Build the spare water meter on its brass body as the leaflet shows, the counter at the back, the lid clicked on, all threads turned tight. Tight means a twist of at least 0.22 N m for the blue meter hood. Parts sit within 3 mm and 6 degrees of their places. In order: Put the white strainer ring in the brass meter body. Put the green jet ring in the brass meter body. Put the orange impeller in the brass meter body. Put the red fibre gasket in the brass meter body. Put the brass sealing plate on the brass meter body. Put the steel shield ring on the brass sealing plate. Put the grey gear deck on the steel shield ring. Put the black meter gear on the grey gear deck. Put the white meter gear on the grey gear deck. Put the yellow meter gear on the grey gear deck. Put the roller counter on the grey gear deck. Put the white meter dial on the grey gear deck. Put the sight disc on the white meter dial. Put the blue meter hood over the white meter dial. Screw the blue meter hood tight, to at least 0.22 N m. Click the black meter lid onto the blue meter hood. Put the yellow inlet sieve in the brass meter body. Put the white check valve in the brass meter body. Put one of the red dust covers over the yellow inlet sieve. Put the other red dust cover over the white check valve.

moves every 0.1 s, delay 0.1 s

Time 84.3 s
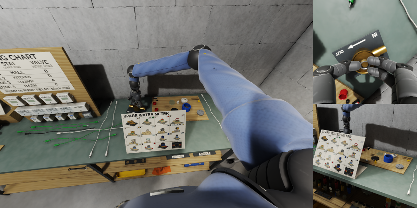C547 R450691427493599507429490569015t500479659i515515660m485518661e550563387 E484546

hold
Rt500507498
hold
hold
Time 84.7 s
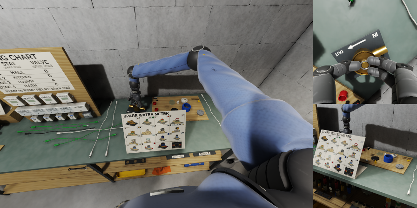C547 R450692427493599507429490569015t500479659i515515660m485518661e550564388 E484546

Rt500503499i500497499m500495498
Rt500500499i500499500m500499500
Rt500498500i500502500m500502500
R500501499t500497500i500503500m500503500
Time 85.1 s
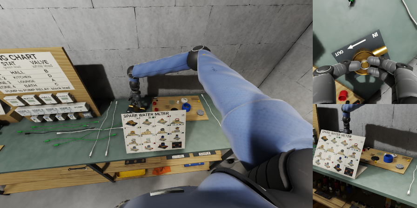C547 R450692427493599507429490569016t500479658i515515661m485518661e550564387 E484546

Rt500495501i500505500m500505500
Rt500495501
Rt500495502
Rt500495502
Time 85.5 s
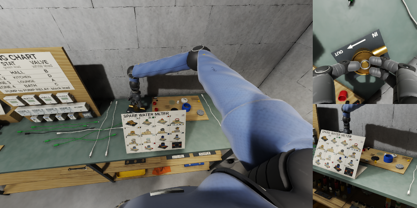C547 R450692427493599507429490569022t500477657i515520661m485523661e550564387 E484546

Rt500494502
hold
Rt500494503
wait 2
R500495498
R500490498
R500491498t500498502i500501500
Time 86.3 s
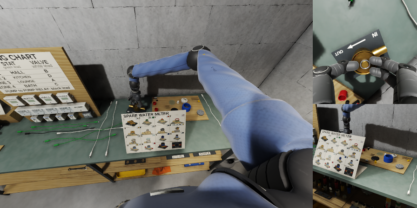C547 R450691427493599507429490569028t500471659i515520661m485523661e550563387 E484546

Rt500504499i500503499m500500499
Rt500505499i500502499
hold
Rt500502500
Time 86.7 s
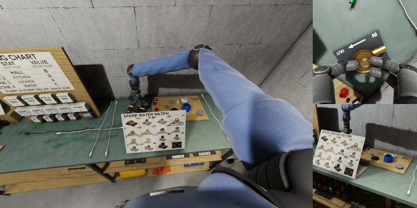C547 R450690427493599507429489569026t500474659i515522660m485523660e551562387 E484546

hold
Rt500498503i500503503m500502503
Rt500484513i500517513m500516513
Rt500461520i500542520m500541520
Rt500445515i500555515m500554515
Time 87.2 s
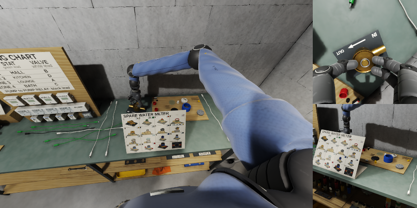C547 R450689427492599508429489569042t500469667i515533669m485533670e551562387 E484546

Rt500447508i500548504m500548504
hold
Rt500449495i500512497m500513497
Rt500441491
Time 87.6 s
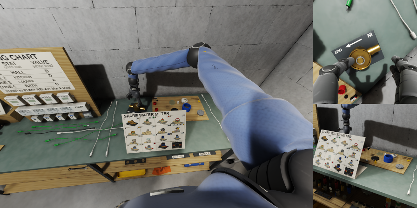C547 R448686429493599507429490569107t500458682i515588678m485588679e550560388 E484546

Rt500433485
R508515490500500500500t500428481
Rt500426477i500501500
Rt500424474
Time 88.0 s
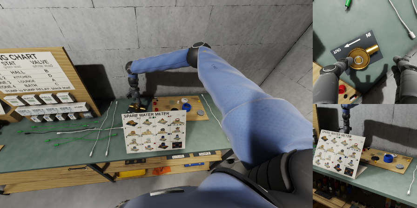C547 R448685429493599507429490570121t500447684i515590678m485590678e549560388 E484546

Rt500431473
Rt500441473
R511512492t500475489i500494500m500495500
R522498497t500501500i500487500m500488500
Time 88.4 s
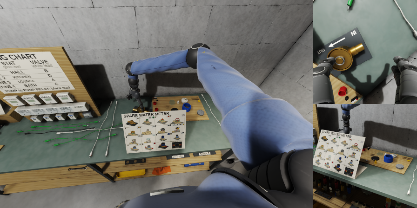C547 R450688427494600506429491570152t500400671i515589678m485589678e550561387 E484546

R536487501t500510505i500488500m500488500e535491500
R549484503t500505503i500489500m500489500e545488499
R555484502i500488500m500489500e548487497
R554485499500497499500i500488500m500489500
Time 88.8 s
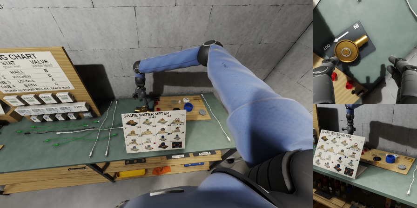C547 R467682429492599507430489570139t500411677i515573678m485573679e568556387 E484546

R551489496i500489500m500489500
R550493494499499498500i500488500m500489500
R551493494i500488500m500489500e543493490
R552494493498500499500i500488500m500489500e543494488
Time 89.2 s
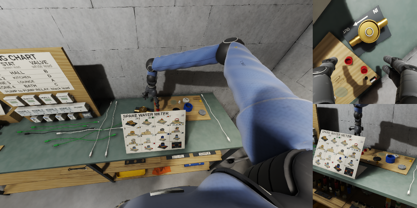C547 R486679427494600507429491569127t500411677i515560678m485561678e582554384 E484546

R553495491498500499500i500488500m500489500e544497486
R553496490i500495500m500489500e541497485
R552496491499500498500i500495500m500495500
R552497491i500496500m500495500
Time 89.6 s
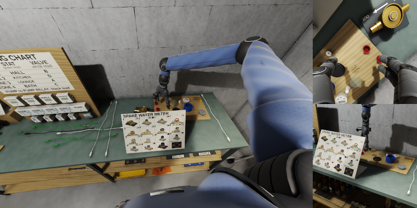C547 R511679424495600505428493569115t500411677i515548678m485547678e605552376 E484546

R552498490499499498500t500511501i500497500m500498500
R552495491t500516501i500494499m500495499e537497479
R551496490499500499500t500514500i500499500m500499500e535495479
R551497490498500499500t500516499
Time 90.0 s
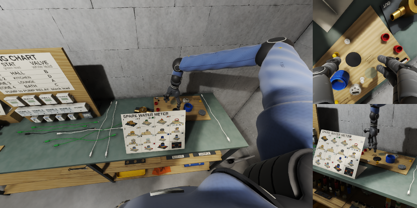C547 R534676420496600504428495569096t500425678i515543678m485544678e623548367 E484546

R551496491498500499500t500518499
R552500490499500498500t500518499
R552500491499500498500t500515500
R552501491t500512500
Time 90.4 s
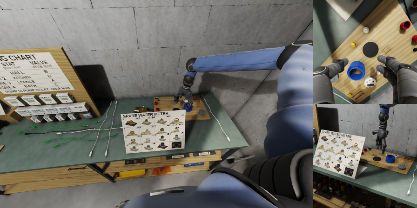C547 R556677417498600502428497569076t500446677i515544678m485545678e639549356 E484546

R552502492499500499500t500501500i500498500m500497500e529500474
R552505493499500498500t500505499i500494499m500494499e526499476
R551508495t500502500i500499500m500499500e522503478
R550514496t500508499i500497499m500497499
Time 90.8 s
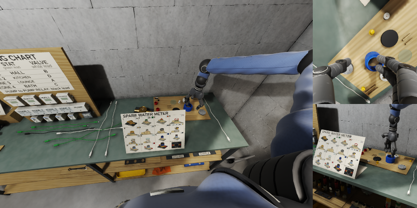C547 R578679414499600501427499569066t500452677i515541678m485541678e650549345 E484546

R547517498499500499500t500502500i500504500m500503500
R540522501m500503500
R531522504
R517514502
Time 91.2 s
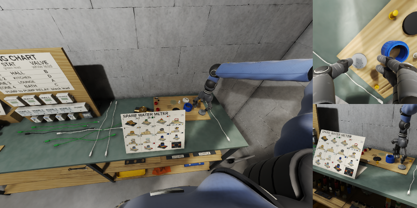C546 R596689415499600499427500569067t500455676i515544678m485544678e655554339 E484546

R505503500501500499500
hold
hold
R499498498
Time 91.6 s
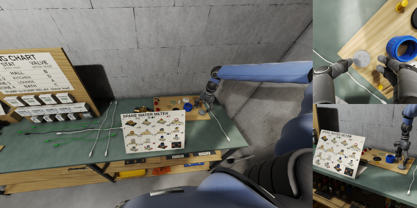C546 R597690415500600500427500569067t500455677i515544678m485544678e656554339 E484546

hold
R503502497
R509507495
R510514494e501504500
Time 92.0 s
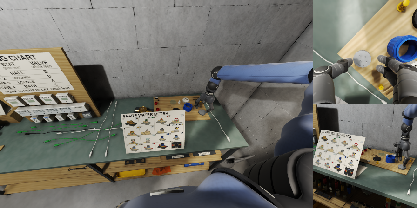C547 R599691415500600500427500569067t500455677i515544678m485544678e656554338 E484546

R505519496
R500517499
R499510499
R499503499
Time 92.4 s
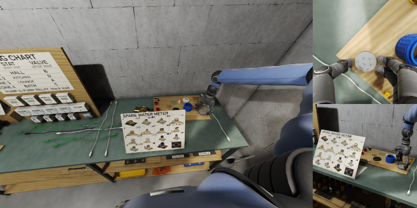C547 R601699414500600500427500569067t500455677i515544678m485544678e656556339 E484546

hold
hold
Rt500505500i500495500m500495500
Rt500512500i500488500m500488500
